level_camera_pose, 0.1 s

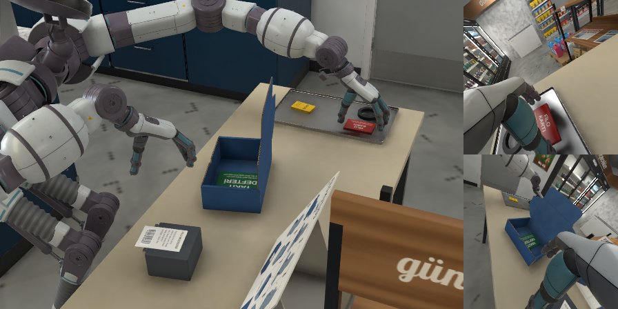R -224 901 1270, 0 100 0, 95 0 31, 119, tips 21 -14 152, 30 130 153, 6 130 155. L 378 1052 1678, 0 100 -2, -92 1 40, 111, tips 21 8 153, 30 -124 154, 6 -124 155. Base. Camera 1084, -3 57 82, 100 4 0
R444725567500600500595500531119t500500500i500500500m500500500 L595763669500600498408501540111t500500500i500500500m500500500 B500500500

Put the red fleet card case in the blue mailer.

Rt500500501i500500501 L595765669501600498408501540112
